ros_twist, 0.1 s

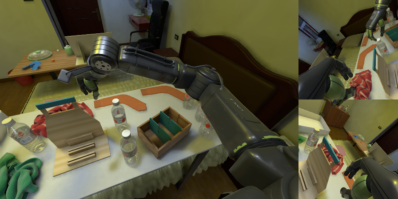R 527 54 1118, 9 7 -99, 83 55 12, 30, tips 15 24 124, 24 69 125, 6 69 125, -10 40 66, -22 39 60. L 563 343 1218, 9 -9 -99, -62 78 -13, 23, tips 15 -28 124, 24 -65 126, 6 -66 126, -10 -41 66, -22 -39 59. Base. Camera 103 -26 1433, 69 -25 -68, -34 -94 0

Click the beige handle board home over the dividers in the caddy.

right_twist: {linear: {x: 0.038, y: 0.167, z: 0.037}, angular: {x: -0.01, y: 0.01, z: -0.70}}
right_gripper: {position: 0.030}
right_thumb: {thumb_x: 0.000, thumb_y: 0.000, thumb_z: 0.000}
right_index: {index_x: 0.000, index_y: 0.000, index_z: 0.000}
right_middle: {middle_x: 0.000, middle_y: 0.000, middle_z: 0.000}
right_ring: {ring_x: 0.000, ring_y: 0.000, ring_z: 0.000}
right_little: {little_x: 0.000, little_y: 0.000, little_z: 0.000}
left_twist: {linear: {x: 0.000, y: 0.000, z: 0.000}, angular: {x: 0.00, y: 0.00, z: 0.00}}
left_gripper: {position: 0.023}
left_thumb: {thumb_x: 0.000, thumb_y: 0.000, thumb_z: 0.000}
left_index: {index_x: 0.000, index_y: 0.000, index_z: 0.000}
left_middle: {middle_x: 0.000, middle_y: 0.000, middle_z: 0.000}
left_ring: {ring_x: 0.000, ring_y: 0.000, ring_z: 0.000}
left_little: {little_x: 0.000, little_y: 0.000, little_z: 0.000}
cmd_vel: {linear: {x: 0.000, y: 0.000}, angular: {z: 0.00}}
